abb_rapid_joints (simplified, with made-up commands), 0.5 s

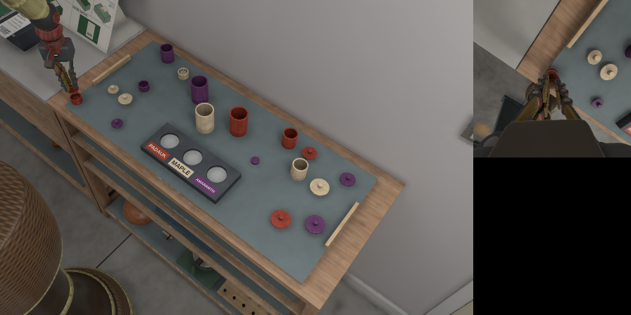R joints -3 25 37 88 0 30 -15, 591 32 106, 0 0 -100, 31 -95 0, 12. Torso joints 420. Base. Camera -273 -761 1232, 55 13 -83, 28 -96 3
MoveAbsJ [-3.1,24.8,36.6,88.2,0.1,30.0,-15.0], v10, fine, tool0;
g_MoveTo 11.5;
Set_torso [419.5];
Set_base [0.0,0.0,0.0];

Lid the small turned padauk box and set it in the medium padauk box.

MoveAbsJ [-3.2,27.3,37.6,87.0,0.1,27.9,-14.9], v60, fine, tool0;
g_MoveTo 0.0;
